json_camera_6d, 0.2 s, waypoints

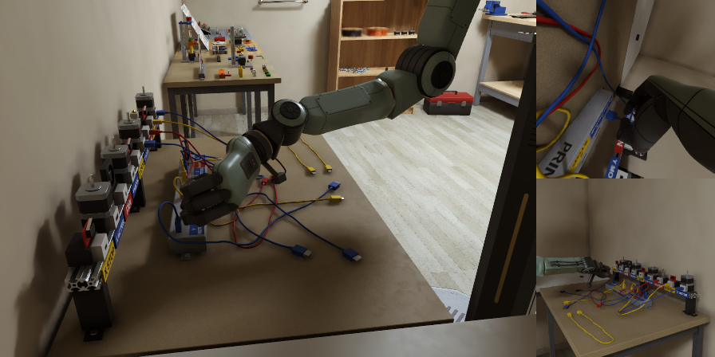R -152 55 725, -91 41 7, 12 42 -90, 1, tips 22 41 129, 25 69 131, 8 53 85, -13 49 76. Base. Camera 434, -1 -90 -43
{"arm": {"position": [-0.152, 0.055, 0.725], "rotation": [0.400, 0.808, 0.432, 0.121, 0.421, -0.899], "gripper": 0.001, "thumb": [0.022, 0.041, 0.129], "index": [0.025, 0.069, 0.131], "middle": [0.008, 0.053, 0.085], "ring": [-0.013, 0.049, 0.076]}, "base": [0.000, 0.000, 0.000]}

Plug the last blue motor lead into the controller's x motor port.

{"arm": {"position": [-0.132, 0.039, 0.719], "rotation": [0.399, 0.809, 0.432, 0.121, 0.421, -0.899], "gripper": 0.012, "thumb": [0.022, 0.034, 0.129], "index": [0.024, 0.077, 0.131], "middle": [0.008, 0.053, 0.089], "ring": [-0.013, 0.049, 0.079]}, "base": [0.000, 0.000, 0.001]}
